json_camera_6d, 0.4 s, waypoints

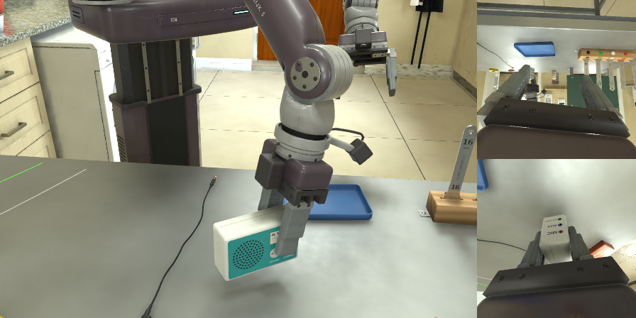R 51 103 577, -19 91 37, 43 42 -80, 44. L 252 -139 849, -7 93 -37, 97 -2 -24, 94. Camera 1284, 0 -89 -46
{"right": {"position": [0.051, 0.103, 0.577], "rotation": [0.884, -0.004, 0.468, 0.427, 0.416, -0.803], "gripper": 0.044}, "left": {"position": [0.252, -0.139, 0.849], "rotation": [0.230, 0.374, 0.898, 0.971, -0.021, -0.240], "gripper": 0.094}}

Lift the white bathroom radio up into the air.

{"right": {"position": [0.052, 0.066, 0.562], "rotation": [0.751, -0.135, 0.646, 0.638, 0.398, -0.659], "gripper": 0.034}, "left": {"position": [0.240, -0.130, 0.820], "rotation": [0.600, 0.418, 0.682, 0.779, -0.115, -0.616], "gripper": 0.094}}
